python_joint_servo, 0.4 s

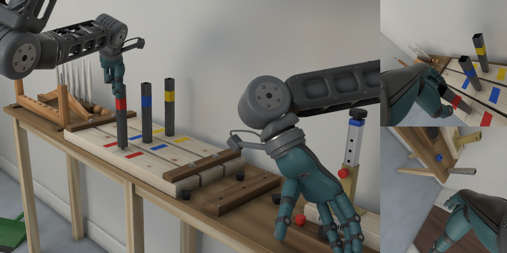R joints 0 44 -121 121 13 -104 154, -235 -246 197, -76 -11 -64, 45 -79 -41, 96, tips 15 -12 123, 21 106 124, 4 106 125, -13 107 122. L joints -29 20 1 125 -5 -66 42, 366 333 225, -1 -2 -100, -89 -45 2, 42, tips 15 -18 124, 24 -75 126, 6 -76 126, -10 -40 66. Torso joints 611. Base. Camera -816 -216 565, 91 25 -33, 27 -96 1
right.servo_j([-0.004, 0.765, -2.109, 2.105, 0.235, -1.813, 2.688])
right.gripper.move(0.096)
right.move_thumb(0.015, -0.012, 0.123)
right.move_index(0.021, 0.106, 0.124)
right.move_middle(0.004, 0.106, 0.125)
right.move_ring(-0.013, 0.107, 0.122)
left.servo_j([-0.504, 0.348, 0.014, 2.181, -0.081, -1.149, 0.728])
left.gripper.move(0.042)
left.move_thumb(0.015, -0.018, 0.124)
left.move_index(0.024, -0.075, 0.126)
left.move_middle(0.006, -0.076, 0.126)
left.move_ring(-0.010, -0.040, 0.066)
torso.move(0.611)
base.move(0.000, 0.000, 0.000)

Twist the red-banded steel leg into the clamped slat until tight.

right.servo_j([-0.005, 0.767, -2.110, 2.106, 0.234, -1.812, 2.689])
left.servo_j([-0.340, 0.210, -0.134, 2.106, -0.474, -1.585, 1.314])
left.gripper.move(0.014)
left.move_thumb(0.015, -0.033, 0.124)
left.move_index(0.023, -0.060, 0.125)
left.move_middle(0.006, -0.061, 0.125)
left.move_ring(-0.010, -0.040, 0.067)
